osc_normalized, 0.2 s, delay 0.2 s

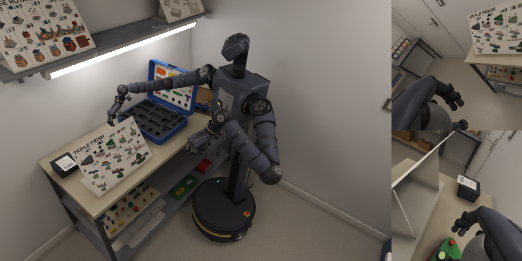R 614 -467 177, -5 20 -98, 99 17 -2, 42, tips 15 18 124, 24 76 125, 6 76 125, -10 40 66, -21 39 59. L 438 202 388, -1 0 -100, -94 34 1, 21, tips 15 -29 125, 24 -65 125, 7 -65 125, -10 -41 66, -21 -39 60. Base. Camera 899 877 1192, -43 -64 -64, -84 54 2

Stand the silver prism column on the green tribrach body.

[-0.051, 0.045, 0.206, -0.027, 0.071, -0.054, 0.09, 0.000, 0.000, 0.000, 0.000, 0.000, 0.000, 0.000, 0.000, 0.000, 0.000, 0.000, 0.000, 0.000, 0.000, 0.000, 0.000, 0.000, 0.000, 0.000, 0.000, 0.000, 0.55, 0.000, 0.000, 0.000, 0.000, 0.000, 0.000, 0.000, 0.000, 0.000, 0.000, 0.000, 0.000, 0.000, 0.000, 0.000, 0.000, 0.000, 0.000]
